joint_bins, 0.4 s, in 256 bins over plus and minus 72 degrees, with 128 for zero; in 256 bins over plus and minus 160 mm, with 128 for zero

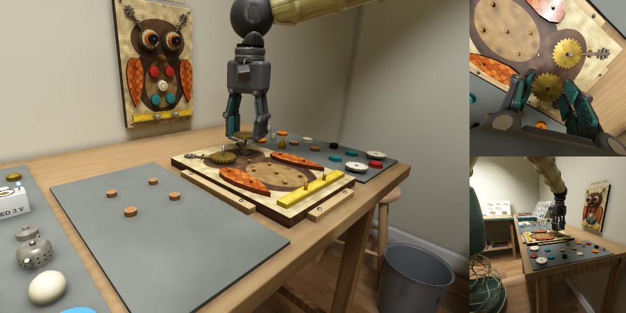R joints 131 43 49 108 -64 -73 -60, 709 -219 859, 0 0 -100, 94 34 0, 53. Torso joints 425. Camera 288 202 1008, 69 -64 -34, -67 -74 3

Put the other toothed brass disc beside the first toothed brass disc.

128 128 128 129 128 129 128 99 128
